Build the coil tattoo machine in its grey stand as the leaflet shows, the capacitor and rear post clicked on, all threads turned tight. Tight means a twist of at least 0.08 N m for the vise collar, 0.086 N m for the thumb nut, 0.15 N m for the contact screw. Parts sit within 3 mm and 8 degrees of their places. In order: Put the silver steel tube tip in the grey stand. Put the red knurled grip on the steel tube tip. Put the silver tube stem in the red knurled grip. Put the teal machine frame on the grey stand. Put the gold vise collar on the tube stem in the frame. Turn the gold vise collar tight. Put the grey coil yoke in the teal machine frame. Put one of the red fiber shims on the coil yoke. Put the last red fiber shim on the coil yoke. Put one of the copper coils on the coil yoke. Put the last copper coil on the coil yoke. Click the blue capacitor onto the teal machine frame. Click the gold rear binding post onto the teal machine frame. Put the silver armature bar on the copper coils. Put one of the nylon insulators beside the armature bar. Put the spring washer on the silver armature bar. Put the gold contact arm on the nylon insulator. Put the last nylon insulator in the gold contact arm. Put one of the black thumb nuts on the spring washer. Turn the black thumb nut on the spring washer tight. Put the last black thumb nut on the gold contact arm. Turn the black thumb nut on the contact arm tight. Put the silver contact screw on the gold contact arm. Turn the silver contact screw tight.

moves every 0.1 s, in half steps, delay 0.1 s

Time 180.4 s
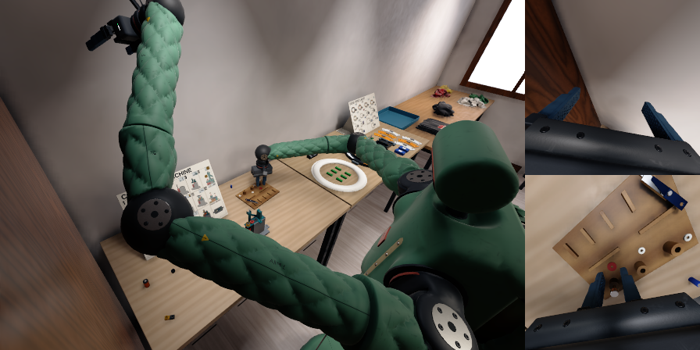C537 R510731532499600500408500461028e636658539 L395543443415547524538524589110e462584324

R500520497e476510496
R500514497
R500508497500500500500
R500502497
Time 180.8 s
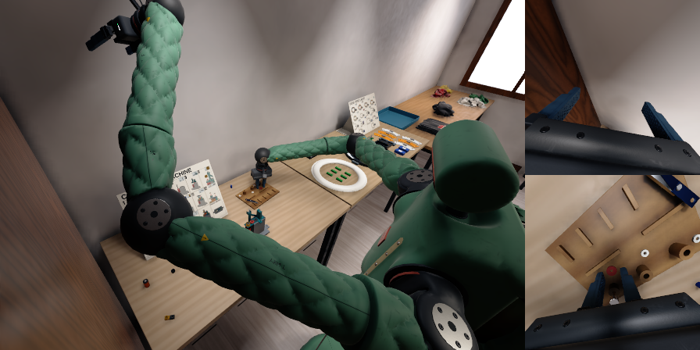C537 R510736532500600500408500461028e636658539 L394543443415547524538524589110e462584324

hold
R500498497500500500486
hold
hold
hold
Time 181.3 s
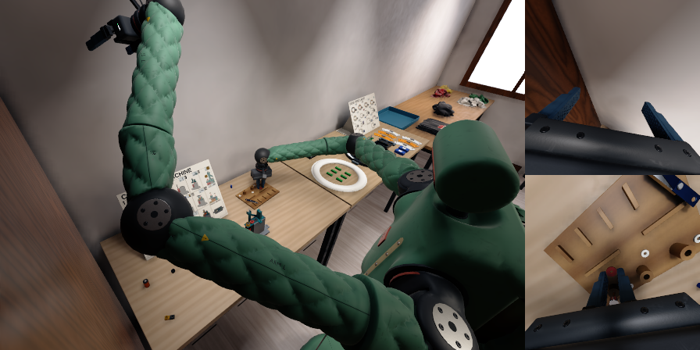C537 R510736532500600500408500461016e635659539 L395543443415547524538524589110e462584324

hold
hold
R502480496
R502462496
R502442483501496502500
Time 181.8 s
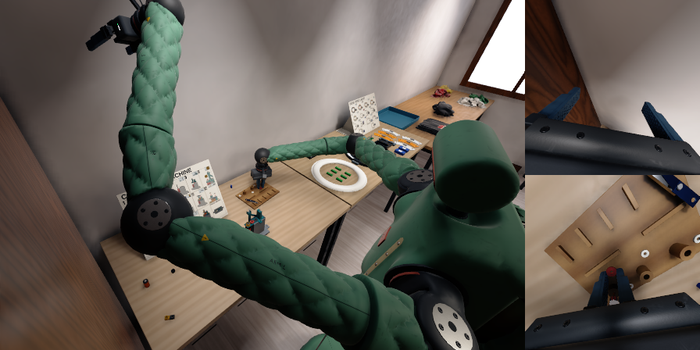C537 R510735532500600500408500461016e635658539 L394543443415547524538524589110e462584324

R503434466501488502500
R502432452501468502500
R502434439501450502500
R501440432503440503500
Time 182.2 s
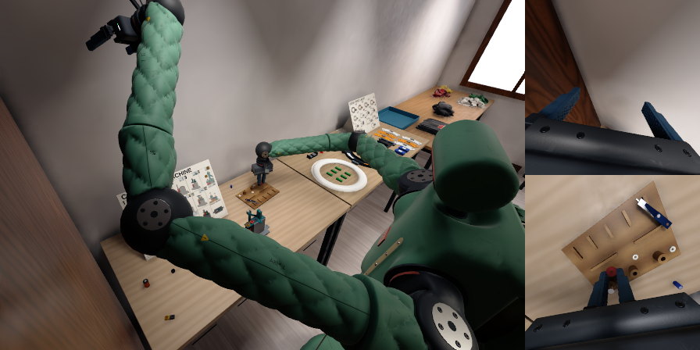C537 R510722526499600501413499450016e637655540 L395543443415546524538524589110e462584323

R503446431503438503500
R503452431503438503500e483490501
R503456431503436503500e480490501
R503458431504436505500e476494499
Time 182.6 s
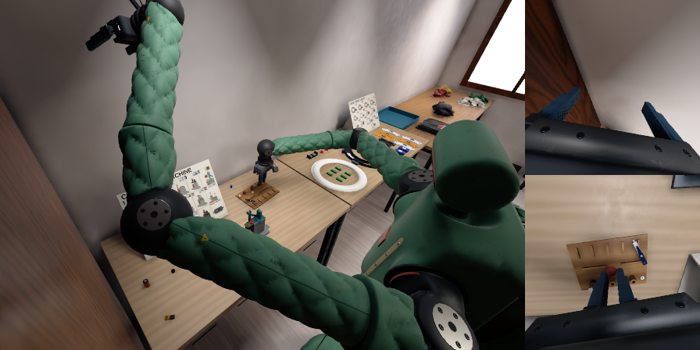C537 R511711512496600502445499417016e636651540 L394543443415547524538524589110e462584324

R503462431505436503500e477492501
R501466432505438503500
R501466432505436503500
R501470432507436502500
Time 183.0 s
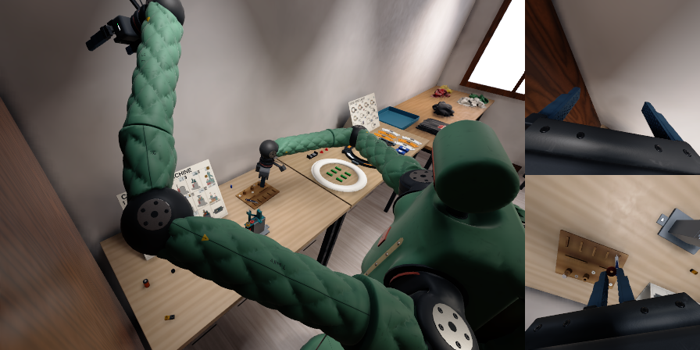C537 R511702495491600503497502400016e633648540 L395543443415547524538524589110e462584324

R501470432507436502500
R501472429507436502500
R501476429507438502500
R501478429510436502500
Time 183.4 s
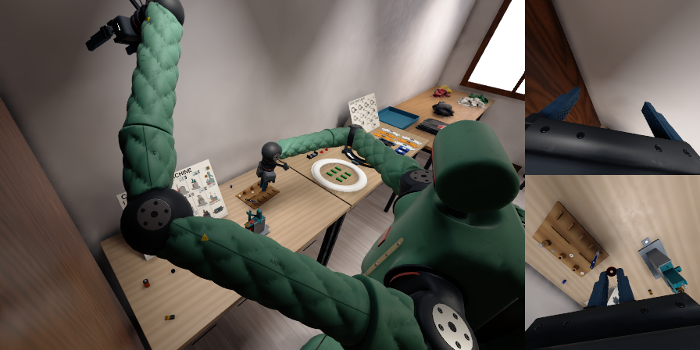C537 R511697482488599503539508408016e628647540 L394543443415547524538524589110e462584324

R502478426510436502500e454494494
R500480428510436502500
R499484426511436501500
R499488423511436501500
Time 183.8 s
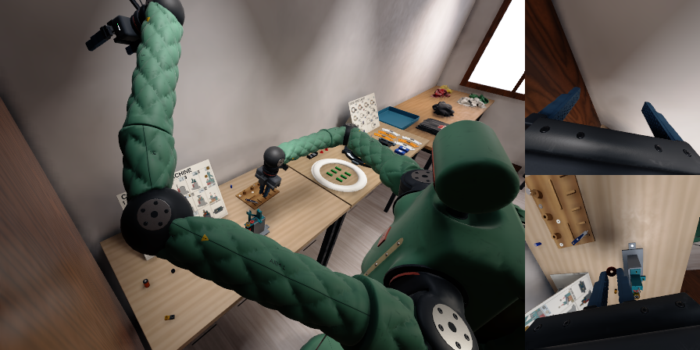C537 R511693467485599504577515438016e621646539 L394543443415547524538524589110e462584324

R498492422511438501500
R495500424511440501500
R492510424511440501500e436506482
R488526435510450502500e444512482
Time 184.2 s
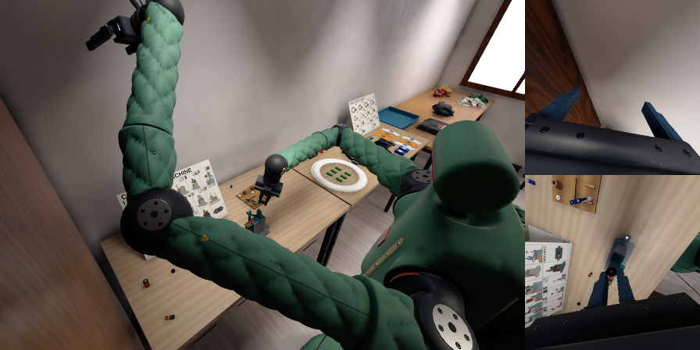C537 R510692451481598505597519483016e608646537 L394543443415547524538524589110e462584324

R486540452507466502500
R487546475503482500500
R488544495
R489538509
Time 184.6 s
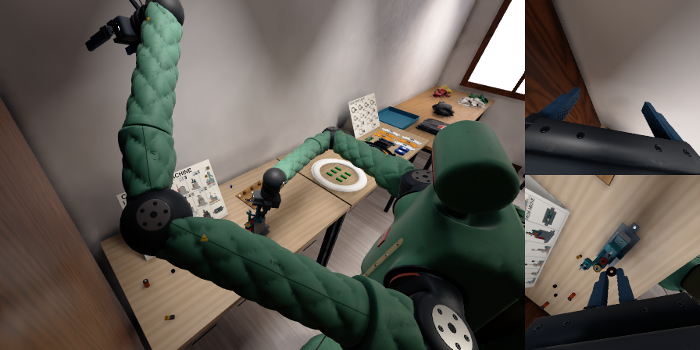C537 R507701440479598505597520511016e599650533 L394543443415547524538524589110e462584324

R493526514
R495516509
R497508505
hold
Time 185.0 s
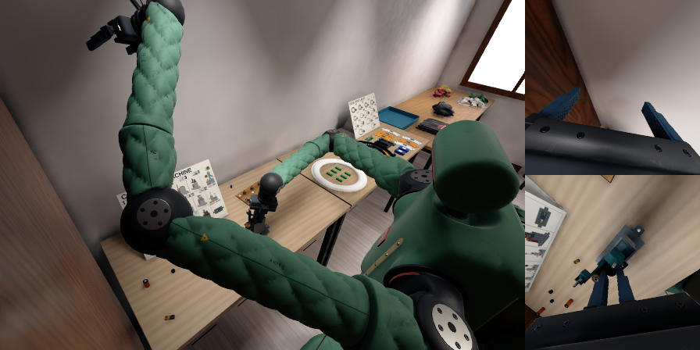C537 R505708443479598504597520512016e601653533 L395543443415547524538524589110e462584324

hold
hold
hold
hold
hold
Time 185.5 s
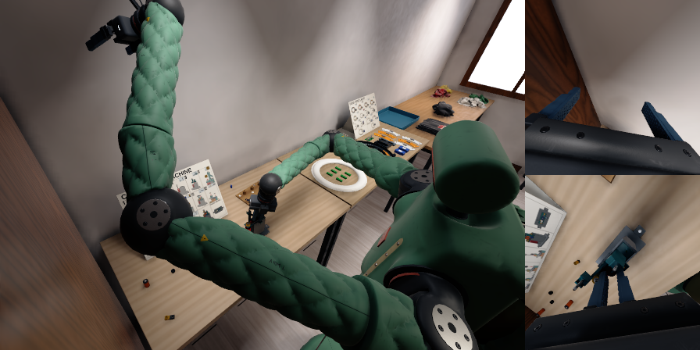C537 R505708443479598504597520511016e601653533 L395543443415547524538524589110e462584324

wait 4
R500498500
R497498503497500500500
R498498504
R500500500499500498500
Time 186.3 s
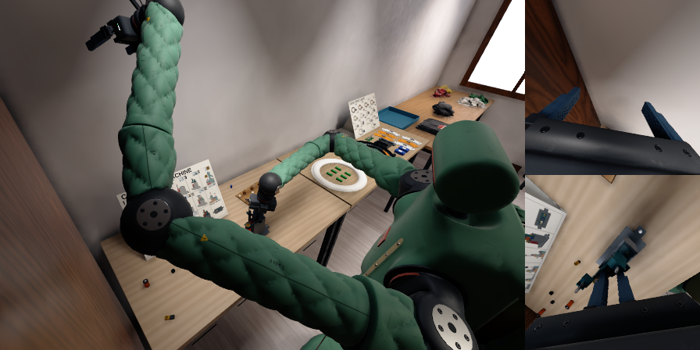C537 R504708444479598503597520511016e602653534 L395543443415547524538524589110e462584324

R500502497
R500504497
R500504497
hold
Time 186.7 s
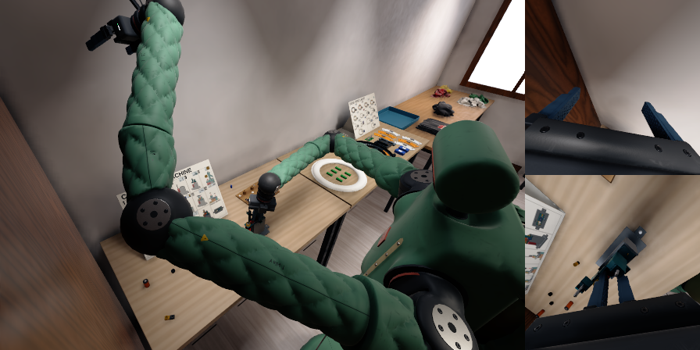C537 R504709445480598503597519511016e602654534 L394543443415547524538524589110e462584324

hold
R502498496500500500504
hold
hold
hold
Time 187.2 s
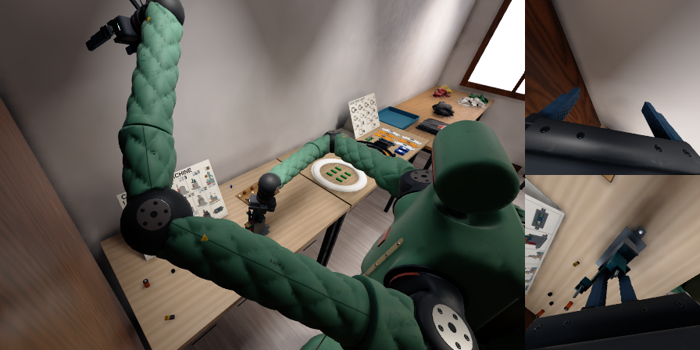C537 R504710445480598503597520511020e602654534 L395543443415547524538524589110e462584324

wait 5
R502492493
R504484489
R507470486
R506460482
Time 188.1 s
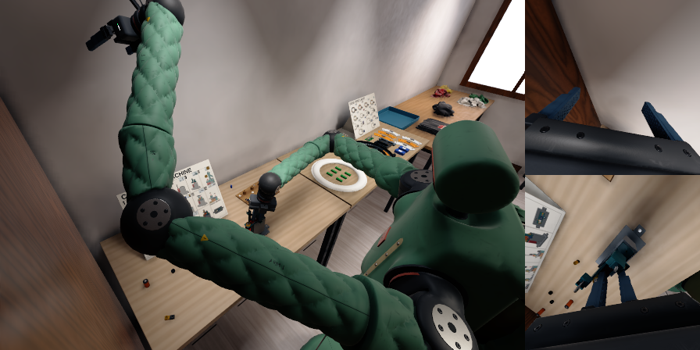C537 R505708443480598503597520511020e601654533 L394543443415547524538524589110e462584324

R490458469500498500500
R470464454500494497500e437490479
R447474442501490494500e410490465
R433486434502486493500
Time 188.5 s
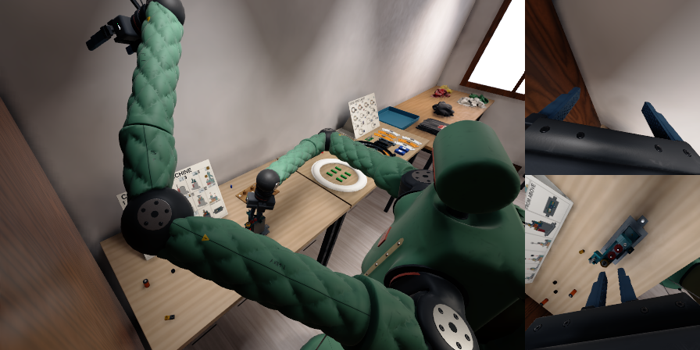C537 R501700436481598502597518514020e594650531 L395543443415546524538524589110e462584324

R425496430504482492500
R424504436504480492515
R425512437501480492500
R425518437501480492500
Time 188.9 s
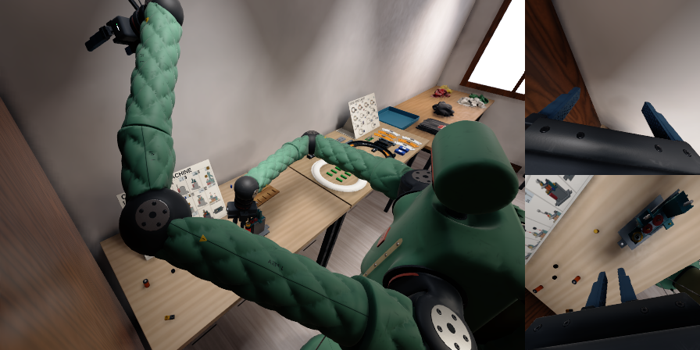C537 R484700422488599502595511528022e571650520 L394543443415547524538524589110e462584324

R427524439501480492500
R426530442501480492500
R426536444499480493500
R427542446501480494500
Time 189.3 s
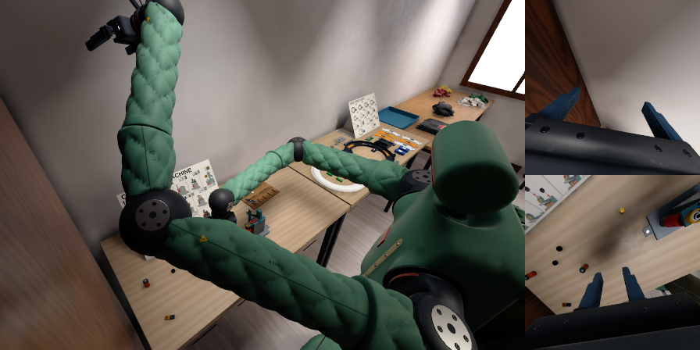C537 R467707409495600501591504542035e553652506 L394543443415547524538524590110e462584324

R433550449501484494500
R439554454499486496500
R452554464499490498500
R467550475499494498500
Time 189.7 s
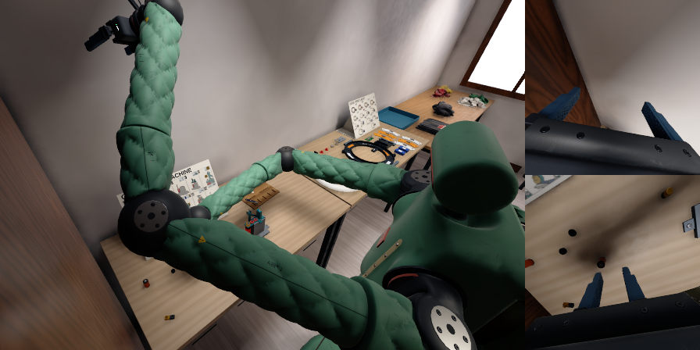C537 R452718398500600500585500553035e540656491 L394543442415547524538524590110e462584324

R481540487
R491528492
R496516498
R500506500
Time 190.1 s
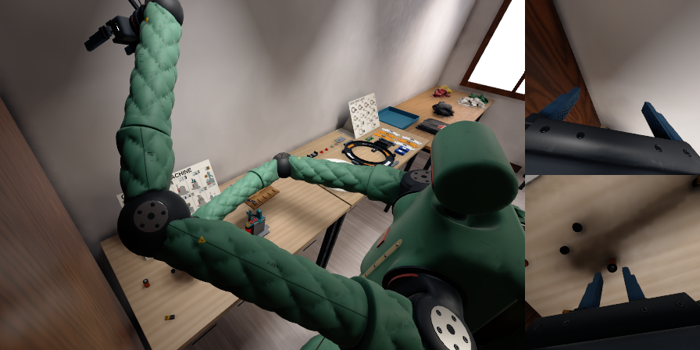C537 R448727395501600500584499554035e536661485 L394543442415547524538524590110e462583324

hold
R504498499
hold
R503498500
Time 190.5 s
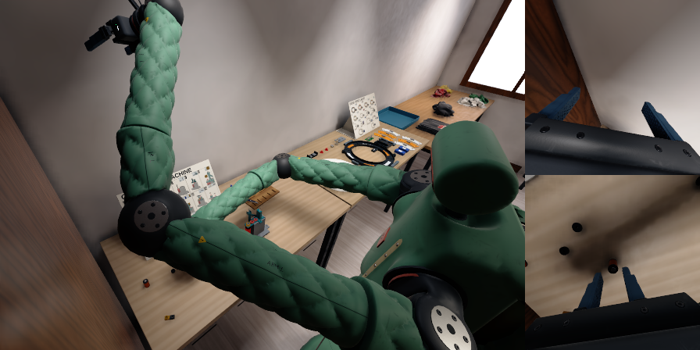C537 R448728395500600500584500554035e536662484 L394543442415547524538524590110e462584324

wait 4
R504496502
R505496503
hold
hold
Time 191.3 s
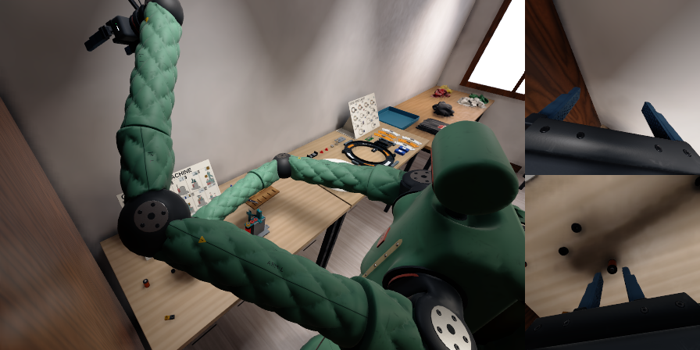C537 R448728395500600500584500554035e536662485 L394543442415547524538524590110e462584324

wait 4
R503508500
R503518500
R503520500
R503516500
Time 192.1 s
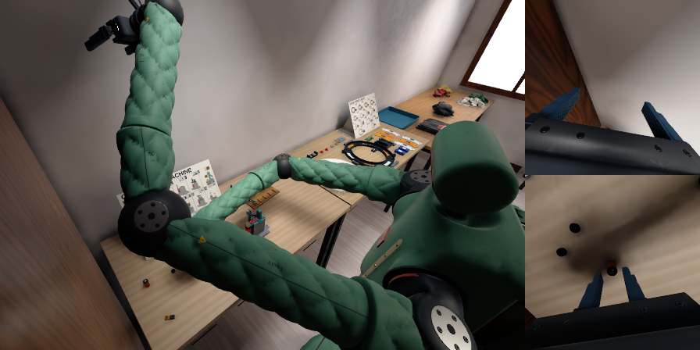C537 R448730395500600500584500554035e536663484 L394543442415547524538524590110e462584324

R503510500
R503506500
hold
hold
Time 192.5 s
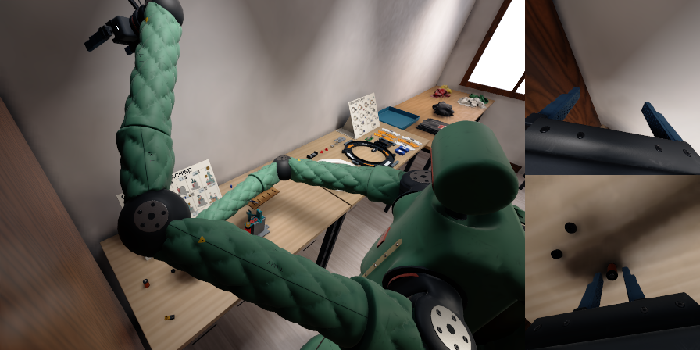C537 R448733395500600500584500554035e537664484 L394543442415547524538524590110e462584324

R503496500501500502479
hold
hold
hold
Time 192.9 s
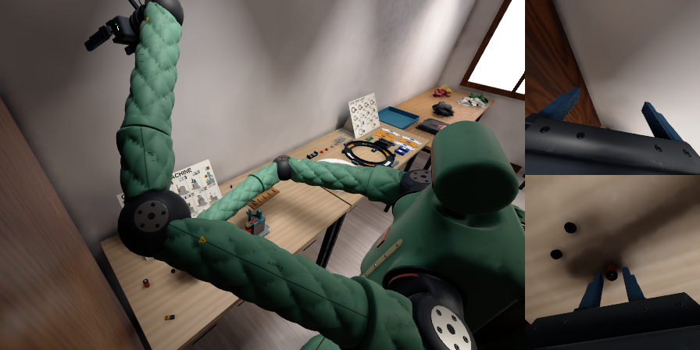C537 R448733395500600501584500554025e537664484 L394543442415547524538524590110e462584324

hold
hold
R503484500
R504470502
R512450508
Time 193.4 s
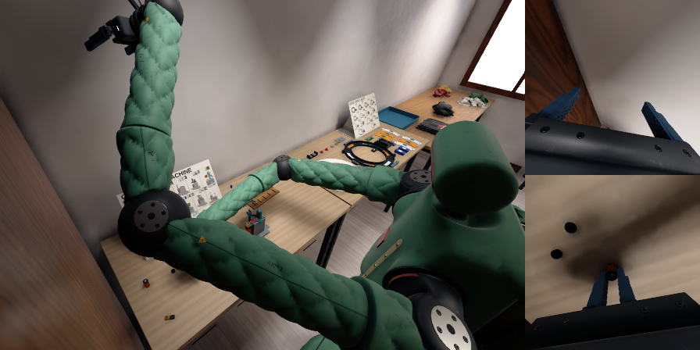C537 R448732395500600501584500554018e536664484 L394543442415547524538524590110e462584324

R524432517500498500500
R543418530
R557416541499496498500
R568424548499494498500
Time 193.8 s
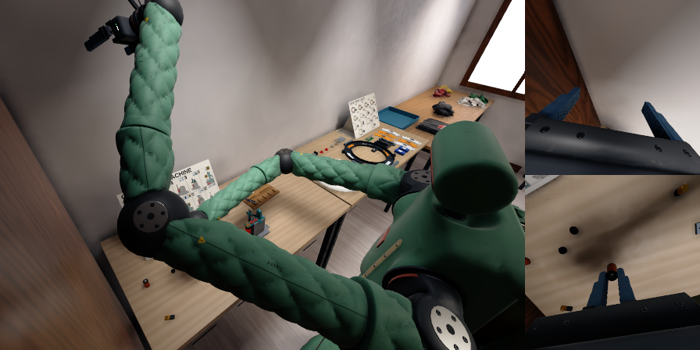C537 R453719399499600501584500555018e539657491 L394543442415547524538524590110e462583324

R576432554
R579442559500496497500
R582450559500494497500
R585458562500494500500
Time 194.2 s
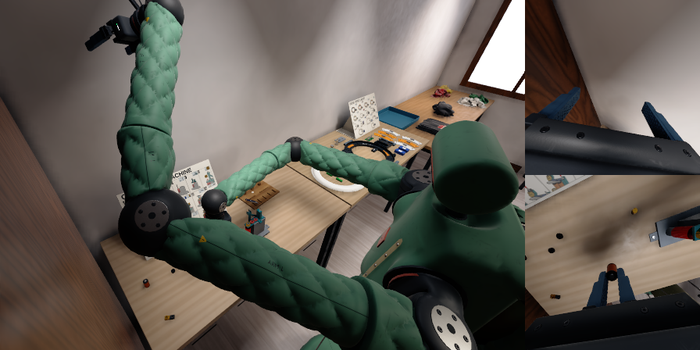C537 R468704410499600500581500558018e551650505 L394543442415547524538524590110e462584324

R587466566500494500500
R587474568500494497500
R587482568500494497500
R579494565
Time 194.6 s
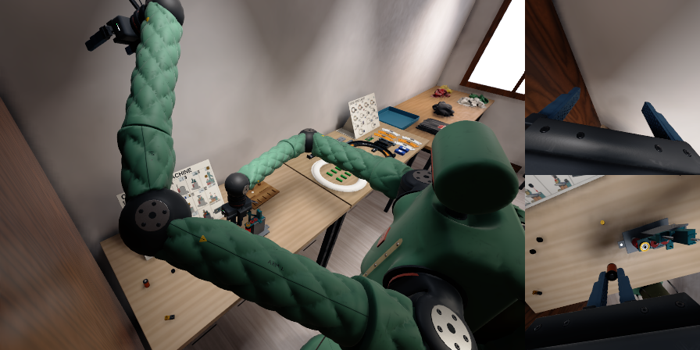C537 R487697425499600500578500562018e569646520 L394543443415546524538524589110e462584324

R568506561500496500500
R544518547
R526526535
R510522518
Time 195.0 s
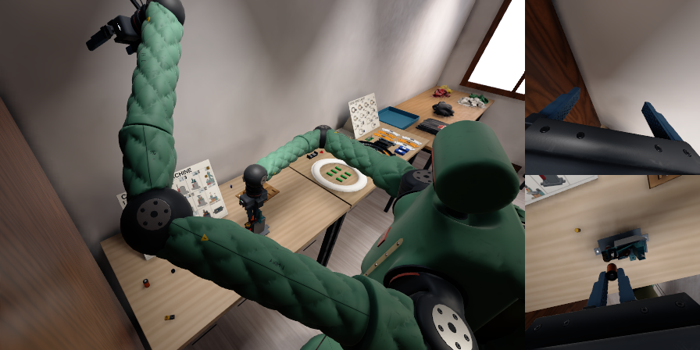C537 R501698439499600500576501564018e588646530 L395543443415546524538524589110e462584324

R499516506502500499500
R497508500
R502502499
R502498499
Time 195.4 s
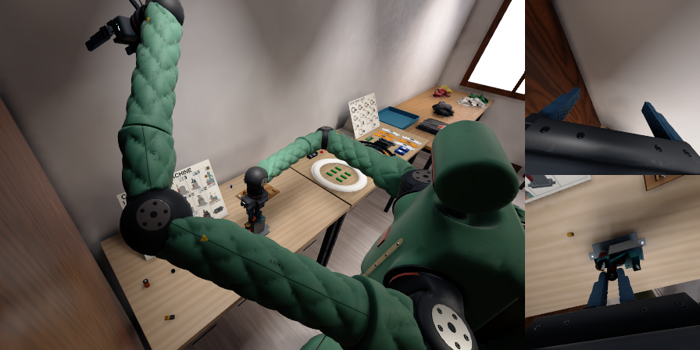C537 R502703441500600500577500564018e590648530 L394543443415547524538524589110e462584324

R502498499
hold
hold
hold
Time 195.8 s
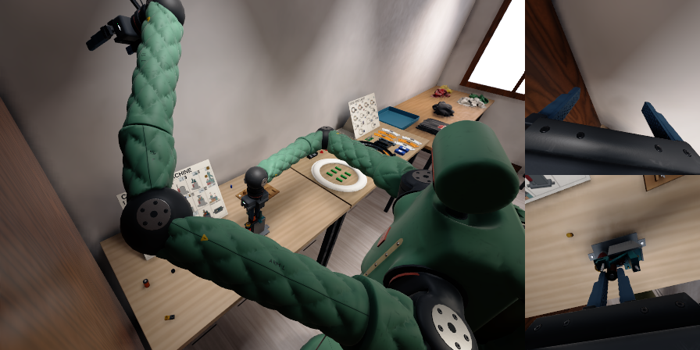C537 R502703442500600500577500564018e591648530 L395543443415546524538524589110e462584324

hold
hold
R499496493
hold
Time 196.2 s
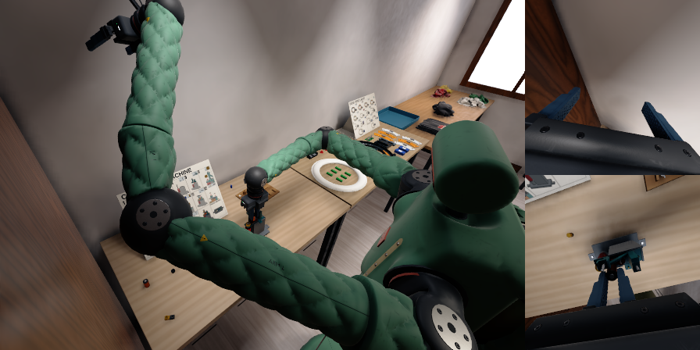C537 R502703442500600500577500564018e590648530 L394543443415547524538524589110e462584324

hold
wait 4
R499498498
R498500501500498500500
R498500501500496500500
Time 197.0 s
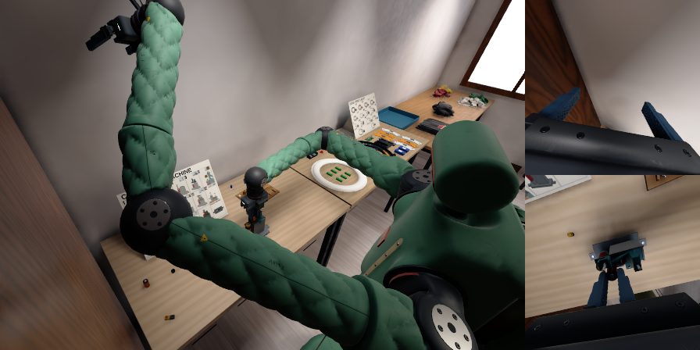C537 R501703441500600500577500564018e590648530 L395543443415547524538524589110e462584324

R500500500
R500500497
R500502497
R500506497
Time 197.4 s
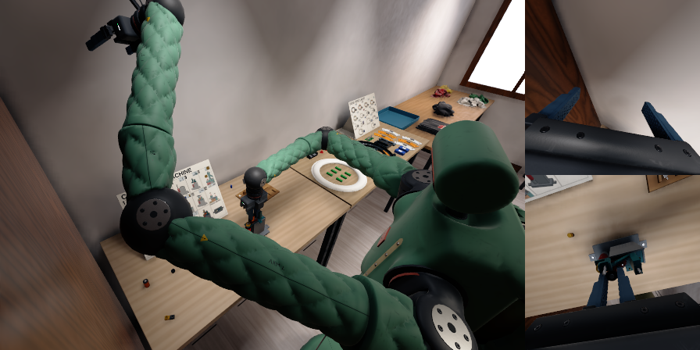C537 R501704442500600500575500566018e590648530 L395543443415547524538524589110e462584324

R500508497
R500508497
R502504496
R502500496
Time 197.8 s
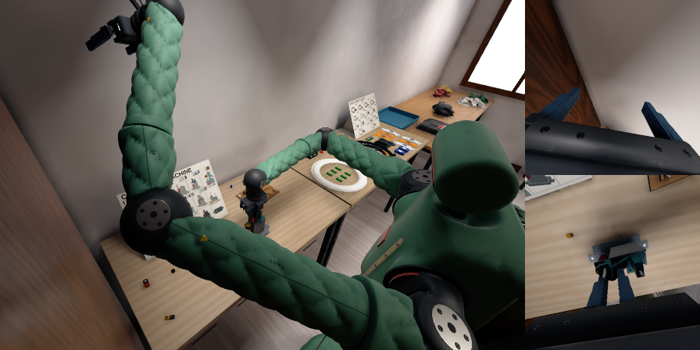C537 R501706442500600500575500566018e590649530 L395543443415547524538524589110e462584324

hold
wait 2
R500496497500500500510
R500496497500500500507
hold
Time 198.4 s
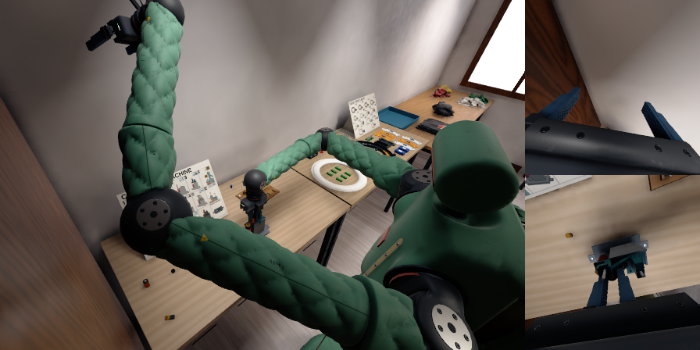C537 R501706442500600500575500566018e590649530 L395543443415547524538524589110e462584324

hold
hold
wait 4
R503492495
R505486493e494492499
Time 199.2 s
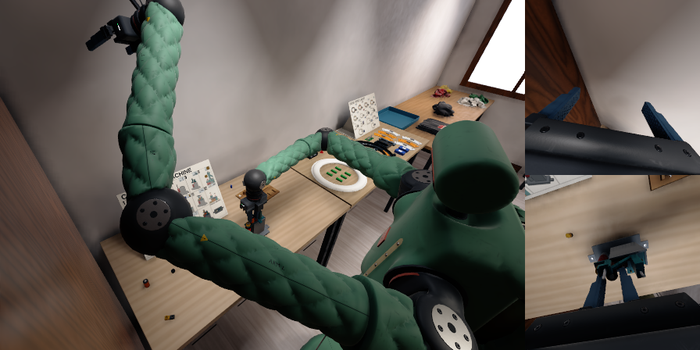C537 R501706442500600500575500566025e590649530 L395543443415547524538524589110e462584324

R505480493
R503476495
R503480495
R499484493
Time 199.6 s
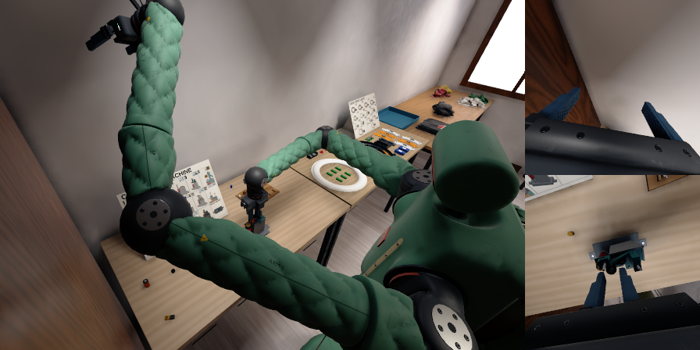C537 R502702441500600500575500566025e590647530 L395543443415547524538524589110e462584324

R481476477
R459468459
R434472445500502500500
R418480438500504500500
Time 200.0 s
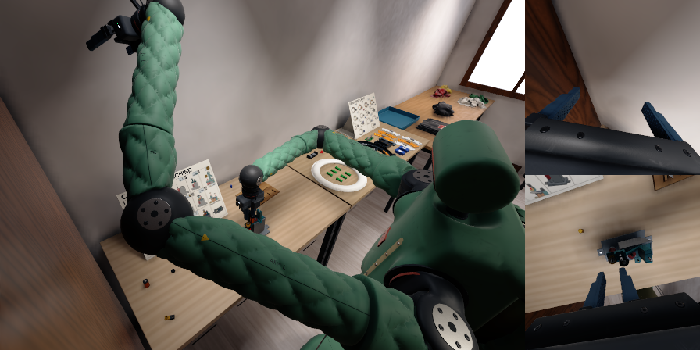C537 R495697435500600500576500565025e583645528 L395543443415547524538524589110e462584324

R410486437500504500500
R411492441501504502500
R412496443501504502500
R412500443501504502510
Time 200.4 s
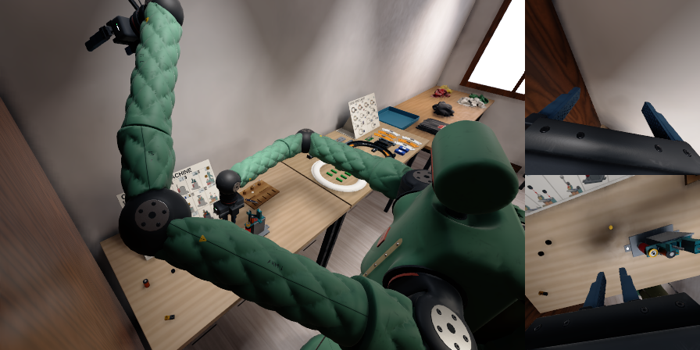C537 R475696422501600500578499563025e563645515 L394543443415547524538524589110e462584324

R410504444500504503500
R408508444500504503500
R407512447500504500500
R406514445500504500500
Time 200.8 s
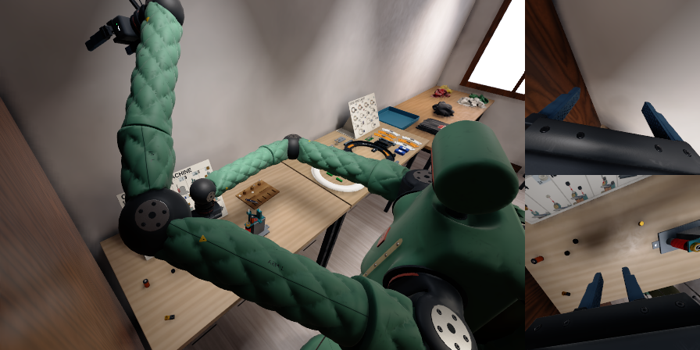C537 R455697410500600500580500560035e546646501 L394543443415547524538524590110e462583324

R410518447500504503500
R410520447500504503500
R410524450500504503500
R410528450500504503500
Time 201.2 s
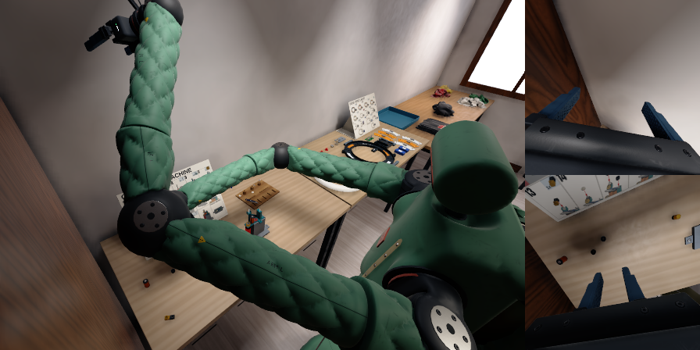C537 R431703397501600500582499558035e528647478 L394543442415547524538524590110e462583324

R414536452500504503500
R416540455500504503500
R418550456501504502500
R426556460
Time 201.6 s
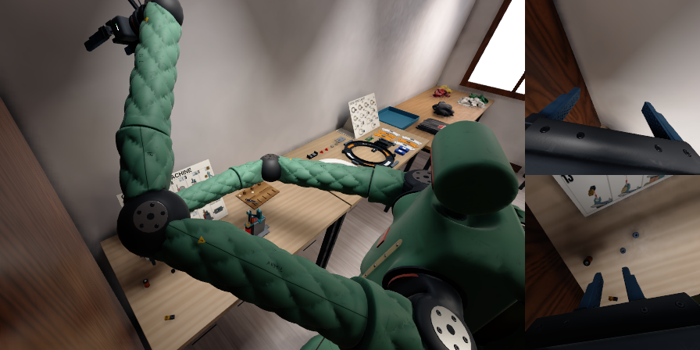C537 R414711387501600500583499555035e520649462 L394543442415547524538524590110e462583324

R442558467501502504500
R459552479
R476540489500500503500
R489530496
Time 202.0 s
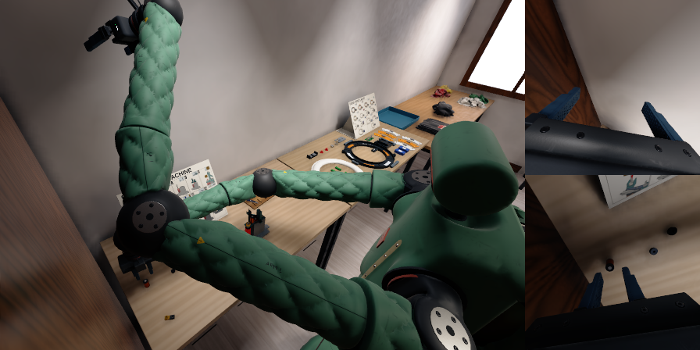C537 R402723380501600500584499554035e514654443 L394543442415547524538524590110e462583324

R497518500
R500508500
R502500499
hold
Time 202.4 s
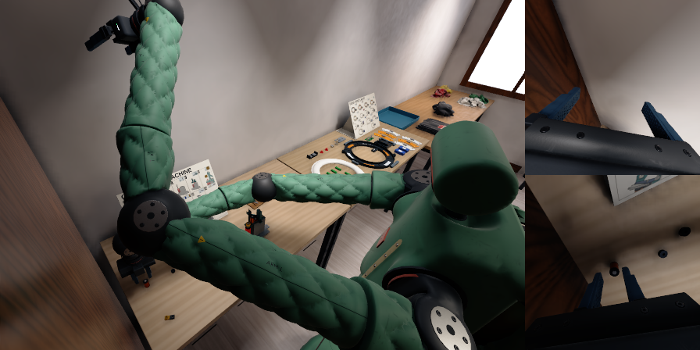C537 R401727380500600500584500554035e513656438 L394543442415547524538524590110e462583324

R503496500
hold
hold
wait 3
R505496503
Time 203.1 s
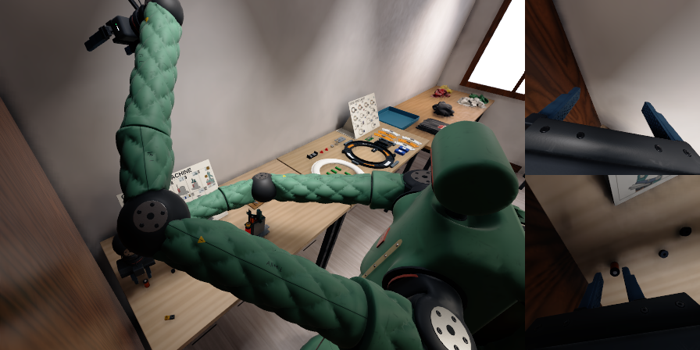C537 R401727380500600500584500554035e513656438 L394543442415547524538524590110e462583324

R508498506
R507506505
R504514502
R503516500
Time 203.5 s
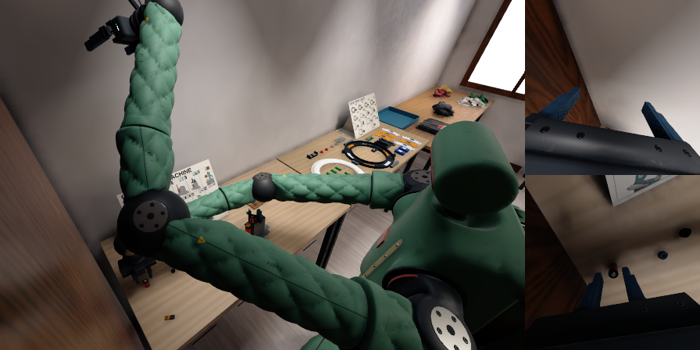C537 R401729380500600500584500555035e513656439 L394543442415547524538524590110e462583324

R504512499
R506508501
R504504502
hold
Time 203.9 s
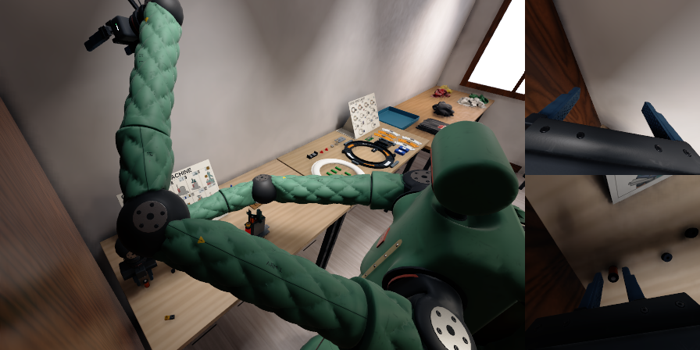C537 R401732380500600500584500554035e514658438 L394543442415547524538524590110e462583324

hold
R503496500500500500480
hold
hold
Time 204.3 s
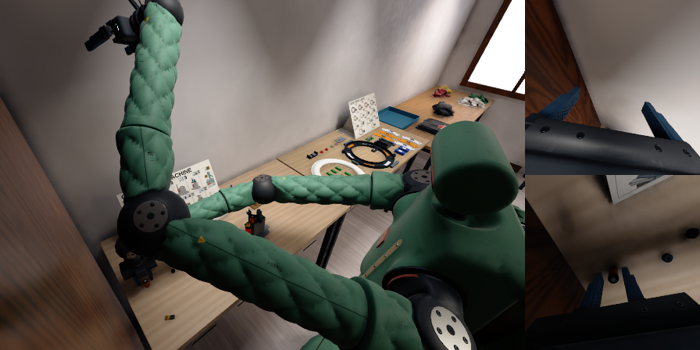C537 R401732380500600500584500555022e514658438 L394543442415547524538524590110e462583324

hold
hold
R504496502500500500496
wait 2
R504484499
R506470501
R519452508501502502500
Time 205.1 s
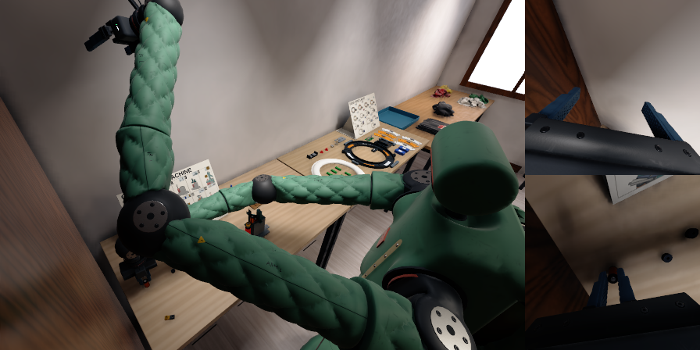C537 R401731380500600500584500555018e513658438 L394543442415547524538524590110e462583324

R537438516500506500500
R555428530497516500500
R572426537497526500500
R583436541499532498500
